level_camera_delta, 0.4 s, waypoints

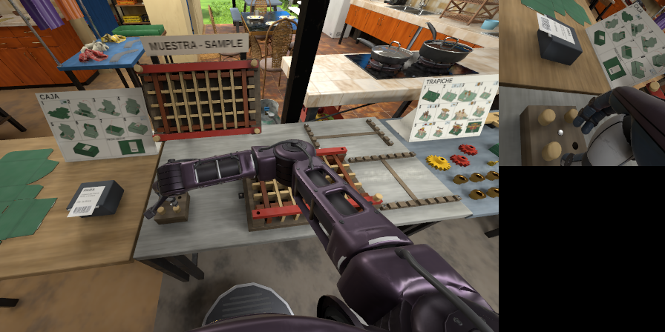R -246 484 270, 1 100 0, -80 1 60, 31, tips 13 17 105, 20 61 105, 5 62 106, -8 34 55, -18 32 50. Base. Camera 601, 0 76 65, 100 0 0

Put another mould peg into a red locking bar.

R501558500500500501501t500499500i500500500m500500500r500500500l500500500 B500500500
